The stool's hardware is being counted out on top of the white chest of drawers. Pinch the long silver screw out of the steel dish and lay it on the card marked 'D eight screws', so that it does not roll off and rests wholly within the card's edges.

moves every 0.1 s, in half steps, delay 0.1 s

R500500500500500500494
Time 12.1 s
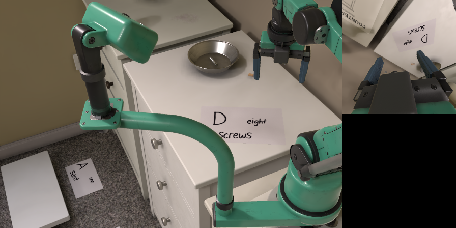C542 R546632414507599512403504525076

R499502507501504501500
R494506517503510503488
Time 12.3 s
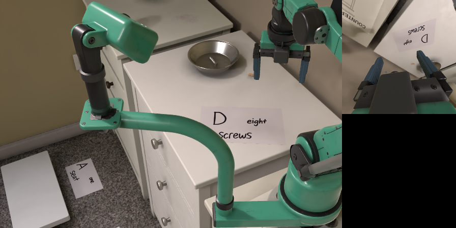C542 R546632415506599512403503525076

R487510535504526504500
R483512554506542508495
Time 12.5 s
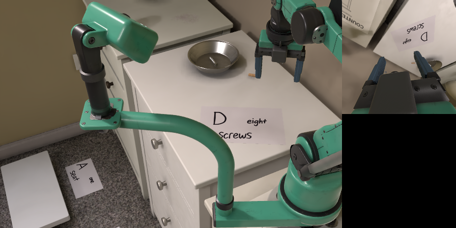C542 R545633418506599513406501533064

R481516565510554513500
R478518574511564517494
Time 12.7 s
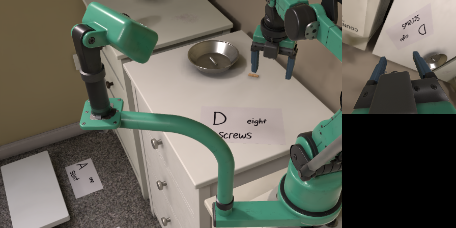C542 R543635425504599515414496550059

R475520579510568518500
R476520581510570518494
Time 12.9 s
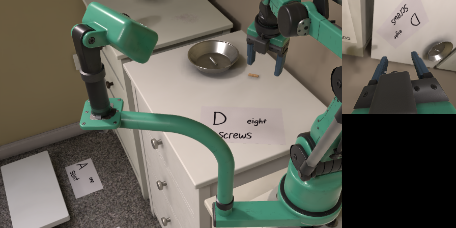C542 R540637433502598518429489570053

R475522579509570520500
R475522579510568521494
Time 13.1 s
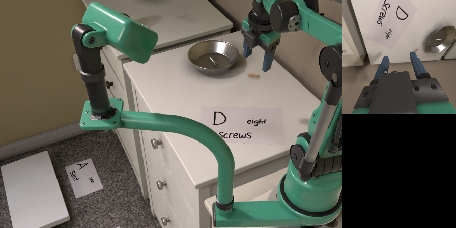C542 R538639442500598521451482585047

R476522578509566523500
R476522578507568524495
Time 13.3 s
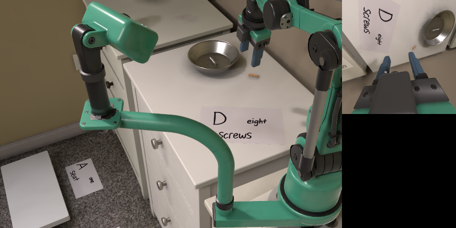C542 R535642450498597524474476593041

R476524578506570525500
R476524578504568524494
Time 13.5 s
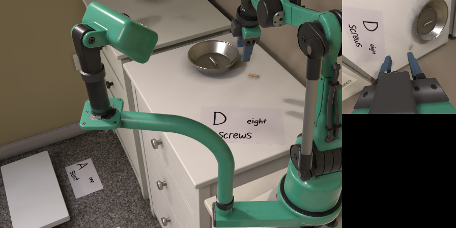C542 R533644458496596527500473596036

R476526575504566524500
R476528572504566527494
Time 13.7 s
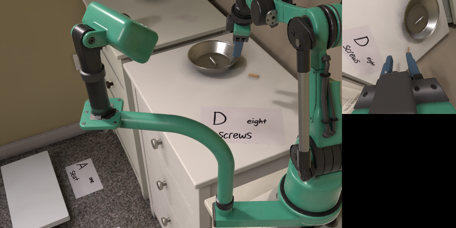C542 R530647466494595530525473593030

R476532575504568530500
R478534574502566530500
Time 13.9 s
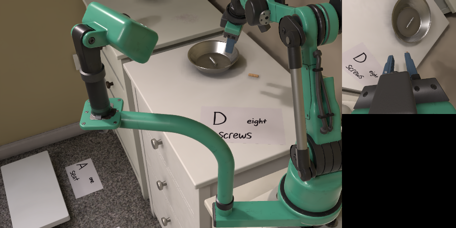C542 R528650474492594533550475583024

R479540572502566530500
R479544569502566533500
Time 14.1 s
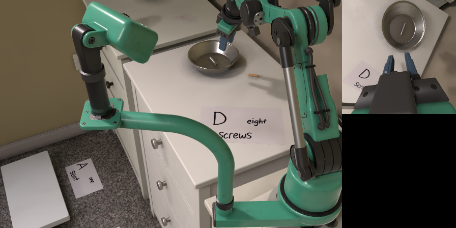C542 R526654482490593535570482569024

R479548561500562531500
R483550548500554528500
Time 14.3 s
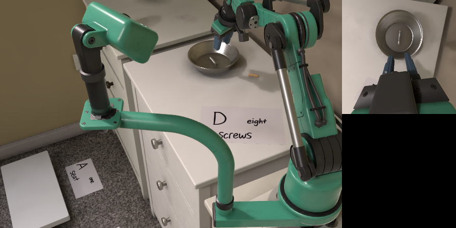C542 R524659489488592538586491550024

R489546534500540520500
R494536520500522511500
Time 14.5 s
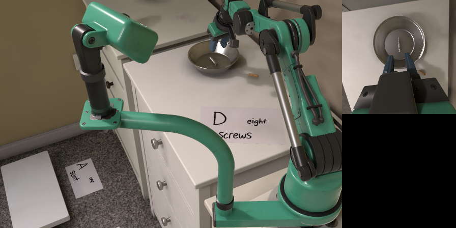C542 R522665493487591540593498536024

R497522509
R500510503
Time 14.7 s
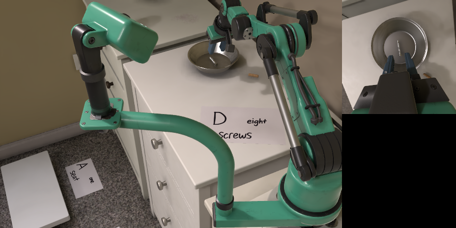C542 R522667494486590541594500533024

R500502500500500500500
R500500500
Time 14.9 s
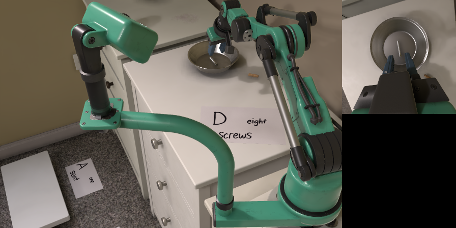C542 R522668494486590541594500533024

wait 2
R499508504
R497516509
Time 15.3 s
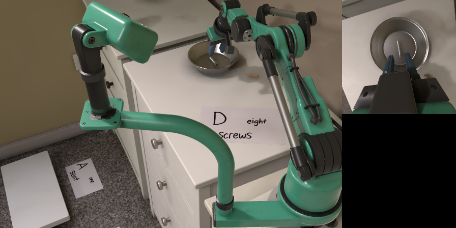C542 R522668494486590541594500533024

R494528514
R493538518
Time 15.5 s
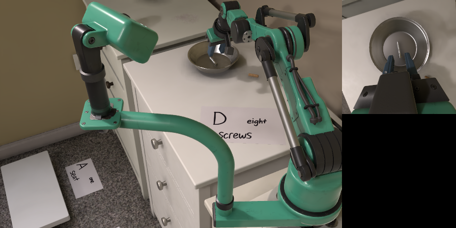C542 R522670495486590541594500533024

R494536517
R496528513
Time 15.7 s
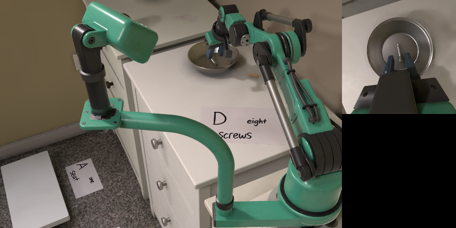C542 R521674497486590541594500533024

R497520509
R497514506
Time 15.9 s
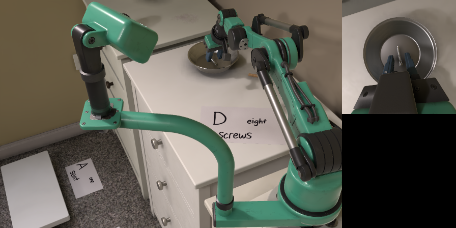C542 R520677499486590541594500533024

hold
R499502501
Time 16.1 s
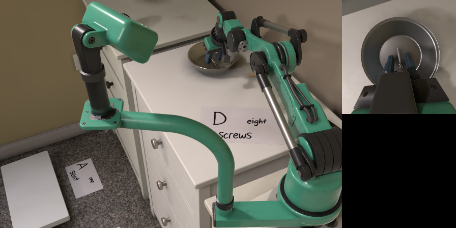C542 R520678499486590541594500533024

hold
R500500500500500500476
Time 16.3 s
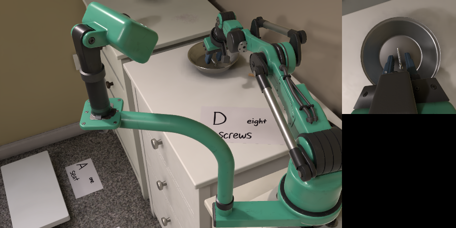C542 R520678499486590541594500533024

hold
hold
hold
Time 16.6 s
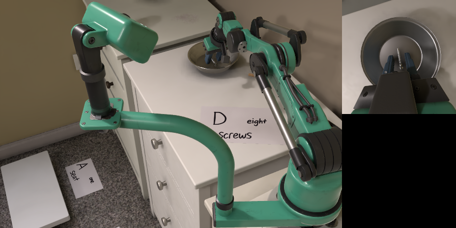C542 R520678499486590541594500533024

hold
hold
